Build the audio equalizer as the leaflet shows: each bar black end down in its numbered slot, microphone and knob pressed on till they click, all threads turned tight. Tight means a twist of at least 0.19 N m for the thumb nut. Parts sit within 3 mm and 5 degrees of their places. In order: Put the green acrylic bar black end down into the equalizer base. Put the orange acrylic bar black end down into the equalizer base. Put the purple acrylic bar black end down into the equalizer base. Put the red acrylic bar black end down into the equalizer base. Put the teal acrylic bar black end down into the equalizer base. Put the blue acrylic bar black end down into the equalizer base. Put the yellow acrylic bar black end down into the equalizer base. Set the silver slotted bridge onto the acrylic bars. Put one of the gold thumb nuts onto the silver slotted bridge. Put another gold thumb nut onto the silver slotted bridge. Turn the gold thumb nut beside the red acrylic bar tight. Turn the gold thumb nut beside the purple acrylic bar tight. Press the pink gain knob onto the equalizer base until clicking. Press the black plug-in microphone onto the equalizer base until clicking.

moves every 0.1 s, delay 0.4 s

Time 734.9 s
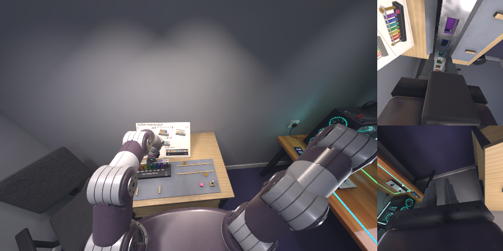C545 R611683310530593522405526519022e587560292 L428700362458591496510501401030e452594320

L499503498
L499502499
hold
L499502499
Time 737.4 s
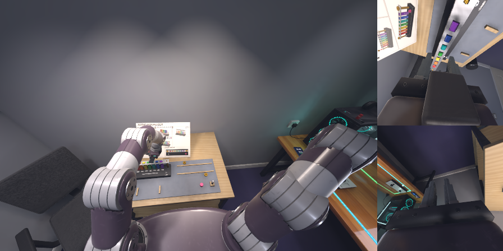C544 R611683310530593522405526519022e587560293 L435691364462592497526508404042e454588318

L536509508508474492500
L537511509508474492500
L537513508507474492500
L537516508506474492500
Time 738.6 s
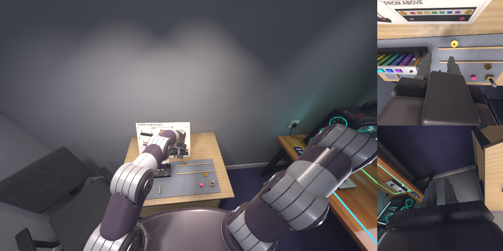C545 R610683310530593522405526519022e586560292 L482706376493600499599507489042e470604323

L501507499
L499502500
hold
L499500499
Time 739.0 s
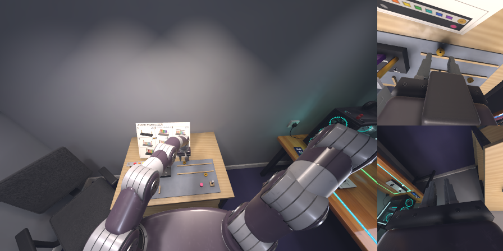C545 R610683310530593522405526519022e586560292 L490718377499600499599501510042e473619324

hold
hold
hold
hold
hold
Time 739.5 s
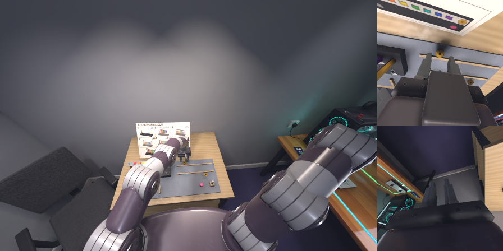C545 R610683310530593522405526519022e586560292 L491720378500600500600500510042e473621324

L498499499
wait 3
L500507498501500500497
L500516498
L500520499
L500519499
L499514499
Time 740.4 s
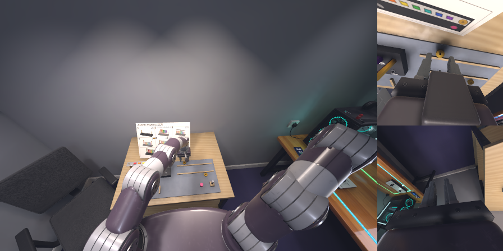C545 R610683310530593522405526519022e586560292 L490720378500600500600500510042e473621324

L499508499e500507501
Le501502502
L499500499500499500500
hold
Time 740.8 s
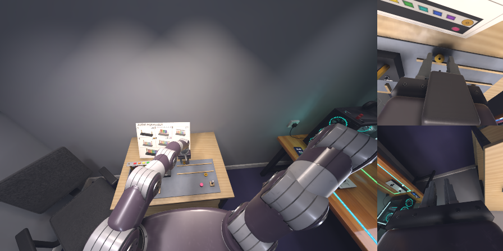C545 R610683310530593522405526519022e586560292 L491728377500600500600500510039e473630324

hold
L500499499500500500461
hold
hold
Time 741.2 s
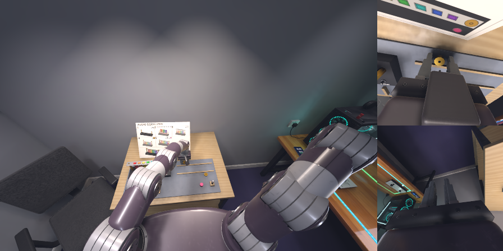C545 R610682310530593522405526519022e586559292 L491729377500600500599500511039e473630324

hold
L498497499
L496489500500499499500
L491480501500497499500
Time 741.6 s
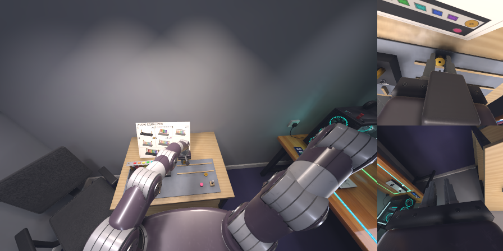C545 R610682310530593522405526519022e586559292 L491729377500600500599500511025e474630324

L479476504500492500500
L466476507500486500500
L457476508500482500500
L453477507500481501500
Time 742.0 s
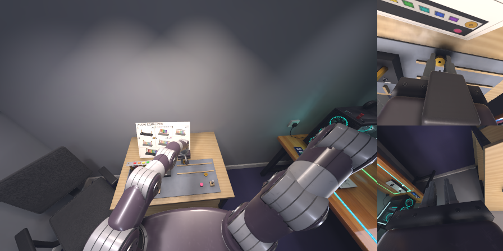C545 R610682310530593522405526519022e586559292 L489725378500600500599500513025e472625325

L451479505499481501500
L450479504499480500500
L451480501500480500500
L450480499500480501500
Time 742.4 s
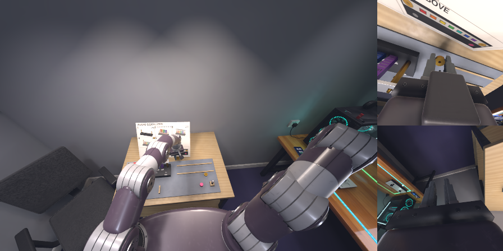C545 R610682310530593522405526519022e586559292 L473716381500600501594499535025e463615327

L449480496500480501500
L449481493500479500500
L450482491500479500500
L451482489499479501500
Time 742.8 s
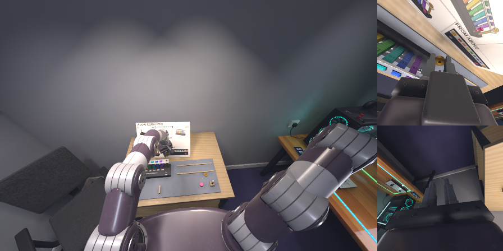C545 R611682310530593522405526519022e586559292 L452707382500600501579499561025e451607327

L451483486499479501500
L452484483500479500500
L452484481500479500500
L453485478500479500500
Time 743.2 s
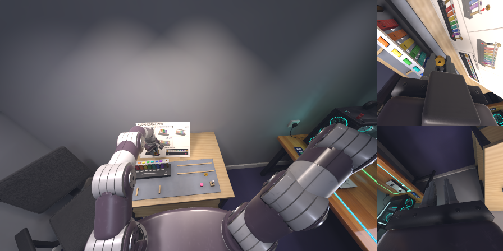C545 R611682310530593522405526519022e586559292 L431700379500600501557499582025e439599324

L454486476500479501500
L456487474499479501500
L460491473499480500500
L467496476500483500500
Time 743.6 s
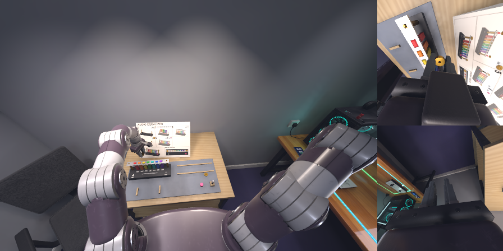C545 R611682310530593522405526519022e586559292 L411693371500600501529499596025e428592319

L478503483500489500500
L489509491499494501500
L496510496
L499506499
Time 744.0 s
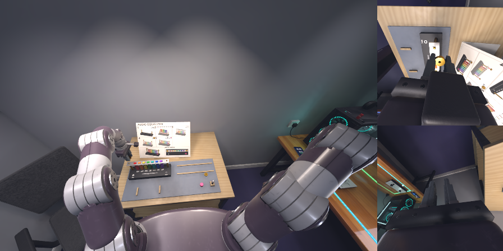C544 R611682310530593522405526519022e586559292 L396690362500600501504499600025e421588314

L500502499501500500500
hold
hold
hold
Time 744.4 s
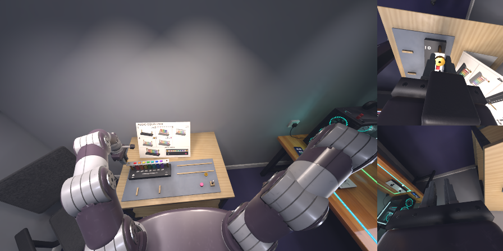C545 R611682310530593522405527519022e586559292 L392694359499600500496500600025e417590313

hold
hold
hold
L501499499
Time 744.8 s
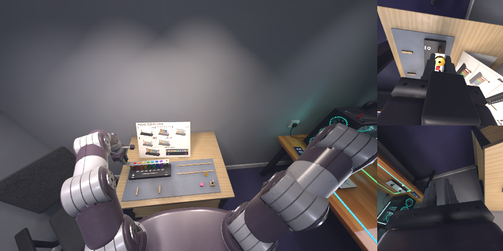C544 R611682310530593522405526519022e586559292 L392694359499600501496499600025e417590313

L501499500
hold
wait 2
R490504507500499502517
R478510516500497504500
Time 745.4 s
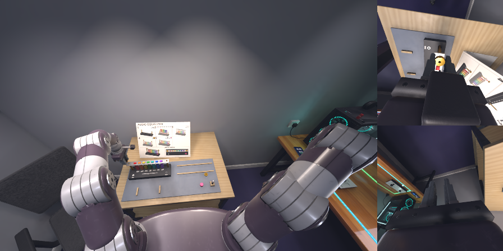C544 R611682310530593522405526519022e586559292 L392694359499600501496499600025e417590313

R467515524500495506500
R460517529499494508500
R455519531498494508500
R454519530498494508500
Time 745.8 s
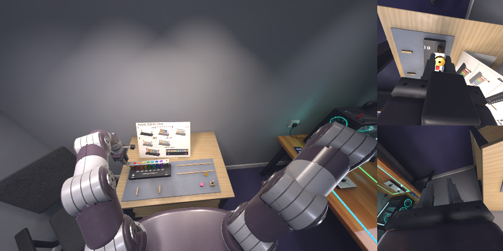C544 R606684314527594522404524517039e585561296 L392694359499600501496499600025e417590313

R454519528497493507500 L500499498
R453519527497493507500
R453519526497493506500
R452518525496494506500
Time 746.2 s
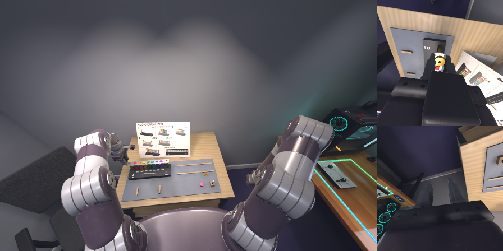C545 R591691325517596521402515510039e580565306 L392694359499600501496499600025e417590313

R452518524495495505500
R451519523495495504500
R451519521495495503500
R451518520494496503500
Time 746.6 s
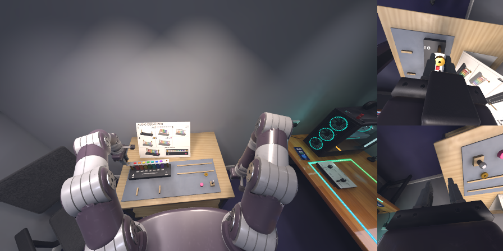C545 R568700338506599515400506499039e563574323 L392694359499600501496499600025e418590312

R451518519494497502500
R454517518495498501500
R466515514496498500500
R478514508498499500500
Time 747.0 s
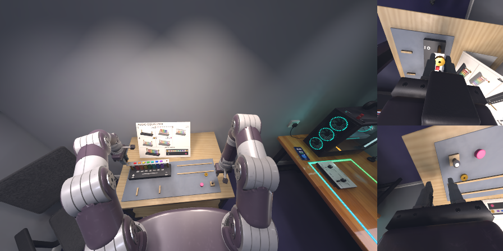C545 R550708345502600508400502493039e551581329 L392694358499600501496499600025e418590312

R490510503
R497505500
R501502499
R501501499
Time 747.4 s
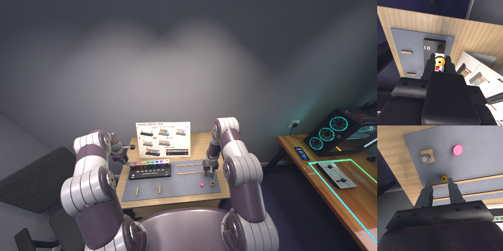C545 R533716352501600500401501490039e535591335 L392694358500600501496499600025e418590312

hold
hold
hold
hold
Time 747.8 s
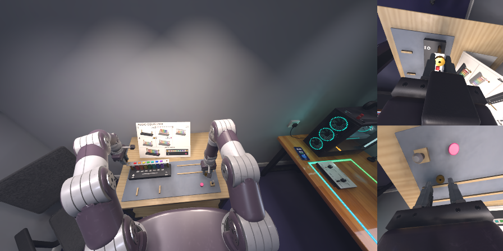C545 R531718352500600500400500490039e534593335 L392694358500600501496499600025e418590312

R502500499
R503500499
hold
R501499499
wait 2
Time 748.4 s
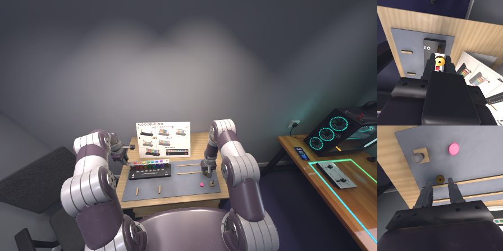C545 R532718352500600501401500490039e534593335 L392694358500600501496499600025e418590312

R500508501499500500500
R499517502
R499522502
R500520501
R501515499
R501509499
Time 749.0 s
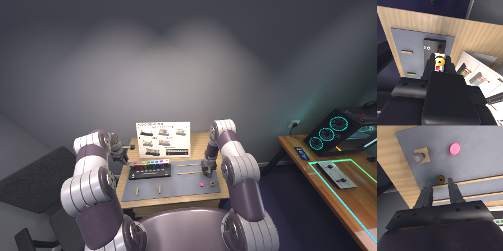C545 R532720353500600500401500490039e534597337 L392694359500600501496499600025e418590312

hold
R500500499
hold
hold
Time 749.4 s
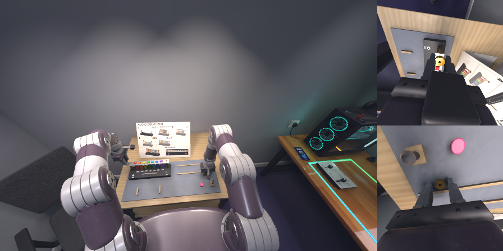C545 R532728353500600499401500490039e534603337 L392694358500600501496499600025e418590312

R501499499500499500461
hold
hold
hold
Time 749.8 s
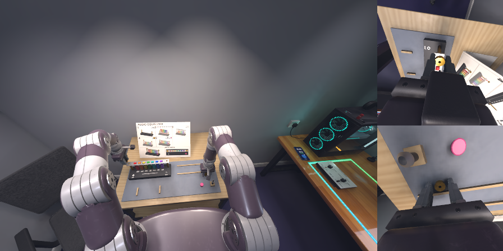C545 R531729353500600500401500490039e534604338 L392694358500600501496499600025e418590312

R500498500
R498489501502498501500
R493479502503495501500
R482475505506487501500
R472475509508479501500
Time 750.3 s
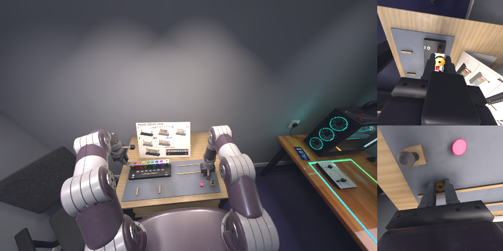C545 R531729353500600499401500489025e534603338 L392694358500600501496499600025e418590312

R465475511507474500500
R461476511505472500500
R458476510505471499500
R458477509504471499500
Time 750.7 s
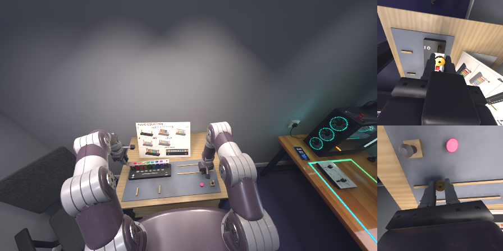C545 R524719356498600508404501471025e529594335 L392694358500600501496499600025e418590312

R457478508503472499500
R456478506502472499500
R456477505501471498500
R456478505501471498500
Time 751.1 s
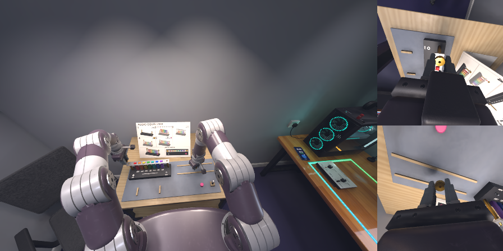C545 R507709360495599514425506434025e519587329 L392694358500600501496499600025e418590312

R455479505500471498500
R455479504499472497500
R455479502498472497500
R456480501498472496500
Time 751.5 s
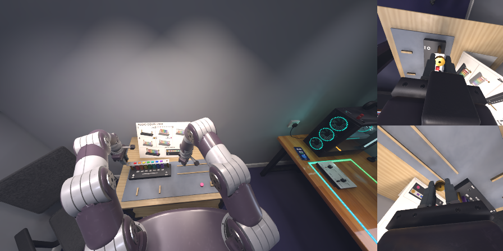C545 R487700363493599513459509409025e510583324 L392694358500600501496499600025e418590312

R459484500496474495500
R465490499494478495500
R477500498495485496500
R489508498497492498500
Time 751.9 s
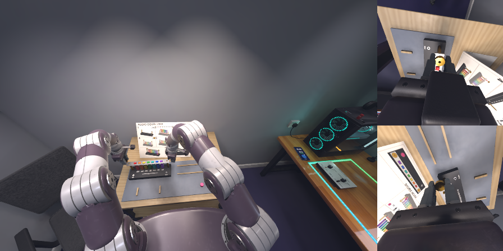C545 R470693364494599509495508400025e503584321 L392694358500600501496499600025e418590312

R497509499499497500500
R501506499
hold
hold
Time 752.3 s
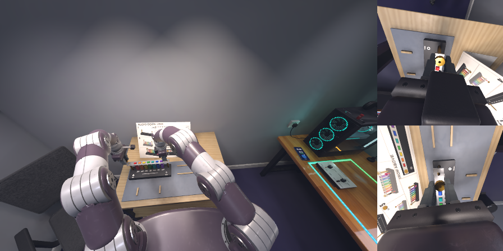C545 R457691363500600500524500403025e495594320 L393694358500600501496499600025e419590312

R501499499
hold
hold
hold
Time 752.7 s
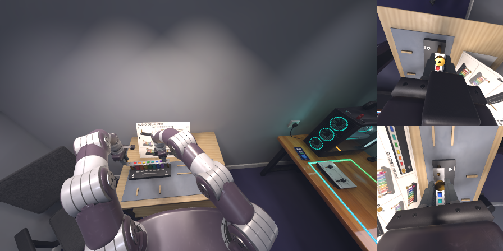C545 R457693363500600500525500403025e495596320 L393694358500600501496499600025e418590312

L502499499
L504501499
L505502499
L505502499
L506502499
L506502499
L505502499
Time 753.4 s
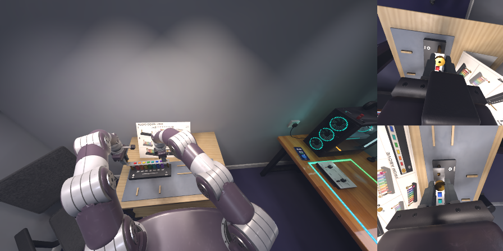C545 R457693363500600500525500403025e495596320 L393694358500600501496499600025e419590312

L505502499
L504502499
L502502499
L501502499
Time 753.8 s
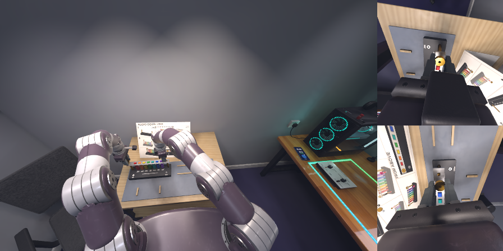C545 R457693363500600500525500403025e495596320 L395696359500600501496499600025e419590313

L500501499
L500501499
L499501499
L499501499
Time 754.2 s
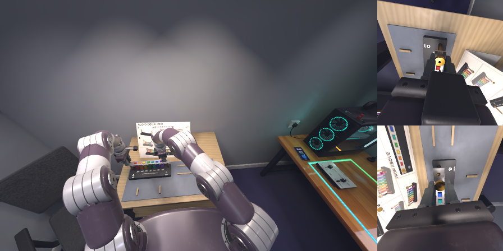C545 R457693363500600500525500403025e495596320 L396697359500600501496499600025e420591313

L501498499
hold
hold
hold
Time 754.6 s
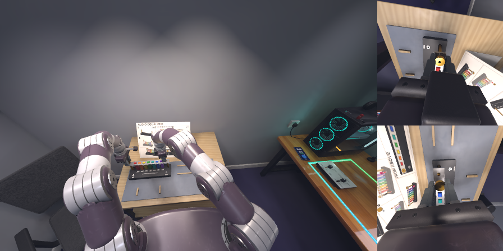C545 R456693363500600500525500403025e494596320 L395699358500600500496500600025e419592313

hold
hold
hold
R503500499 L500498499
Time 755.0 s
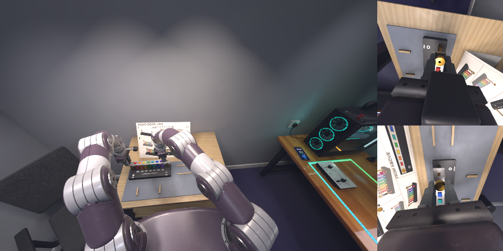C545 R456693363500600500525500403025e495596320 L396699358500600501496499600025e419592313

R504501500
R505502500
R505503500
R505503500
R505502500
R505502500501500500500
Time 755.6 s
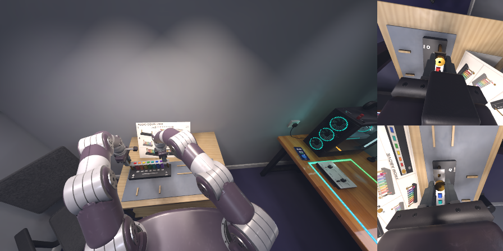C545 R457694364500600500525500403025e495596320 L395699358500600501496499600025e419592313

R505502500
R505503499
R504503499
R503503499
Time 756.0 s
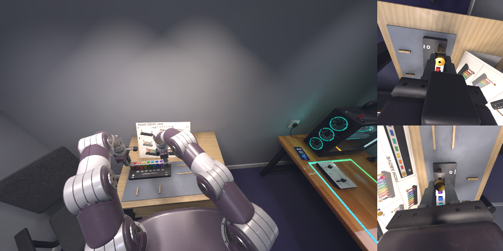C545 R459695364500600500525500403025e495596321 L395699358500600500496499600025e419592313

R501502499
R500502499
R500502499
R500502499
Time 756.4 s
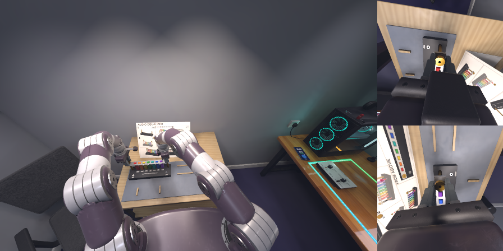C545 R460697364500600501525501403025e496597321 L395699358500600501496499600025e419592313

R499501499
R501499499 L501499499
hold
hold
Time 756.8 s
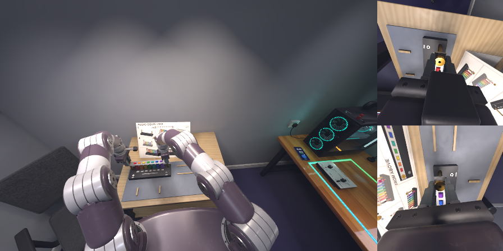C545 R460698364500600501525501403025e495598322 L395699358500600501496499600025e419592313

hold
hold
hold
R501499499500522500507 L501499499500522500507
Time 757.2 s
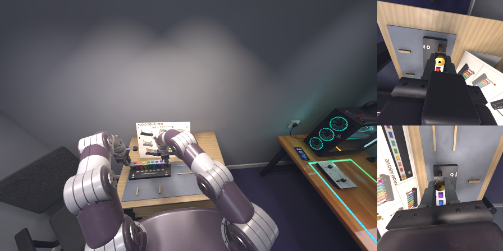C545 R460698365500600501525501403025e496598322 L395699359500600501496499600025e419592314

R501499499501544500500 L501499500500544500500
R501500499501553500500 L501500500500553500500
R501500499501552501500 L502500500500553500500
R501500499501553501500 L502500500500554500500
R501500499500554500500 L502500500500554500500
R501500499500554500500 L502500500500553500500
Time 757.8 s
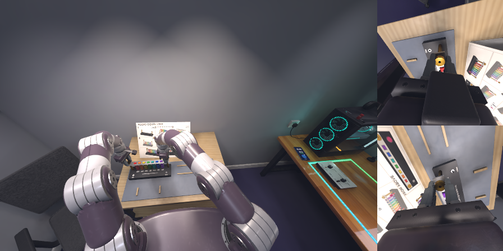C545 R460698365500600501474501403025e495598322 L395699359500600500545500589025e419593314

R501500499501554501500 L502500499500554500500
R501500499501553501500 L502500499500554500500
R501500499500550500500 L503500499500551500500
R501500499500539500500 L502500499500539500500
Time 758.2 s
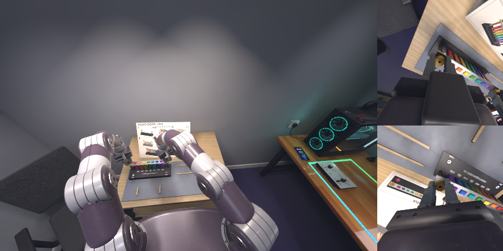C545 R460698365501600501419501442025e495599322 L396699359500600500592500540025e419593314

R501500499501526500500 L502500499500526500500
R501500499501519501500 L502500499500519500500
R501500499500518501500 L502500499500518500500
R501500499500517500500 L502500499500517500500
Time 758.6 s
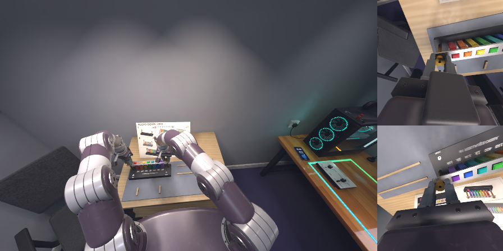C545 R460698365501600501401500512025e496599322 L396699359500600500594500466025e420593314

R501500499500517500500 L502500499500517500500
R501500499500518500500 L502500499500517500500
R501500499500518500500 L502500499500518500500
R501499499500517500500 L502500499500518500500
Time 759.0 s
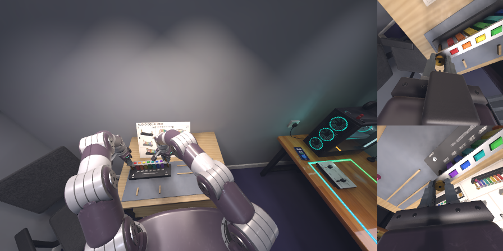C545 R460698365500600501410500544025e496599322 L396699359500600500578500438025e420592314

R501499499500517500500 L502500499500517500500
R501499499500518501500 L502500499500517500500
R501499499500500500500 L501499499500500500500
hold
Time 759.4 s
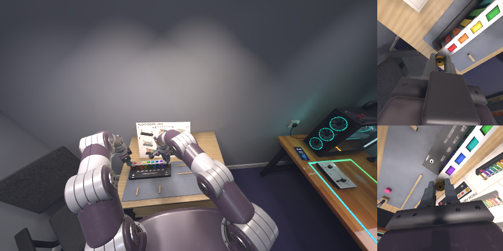C545 R460698365501600501422500563025e496599322 L396699359500600500562500421025e420592315

hold
hold
hold
R501499499500502500500 L501499499500502500500
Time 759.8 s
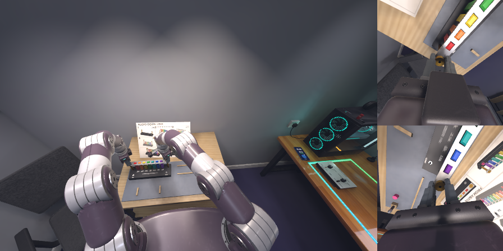C545 R460698365501600501430500571025e496599322 L397699359500600500553500415025e420592314

R501499499500512500500 L501499499500512500500
R501499499500523500500 L501499499500524500500
R501499499501529500500 L501499499500530500500
R501499499501529500500 L501499500500529500500
R501499499501522500500 L501499500500522500500
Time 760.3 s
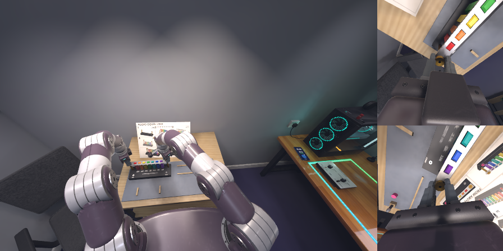C545 R460698365501600501434500575025e495599322 L396699359500600500548500412025e420592314

R501499499500514500500 L501498500500514500500
R501499499500510500500 L501498500500511500500
R501498499500510501500 L501498500501510500500
R501498499501510501500 L501498500501510500500
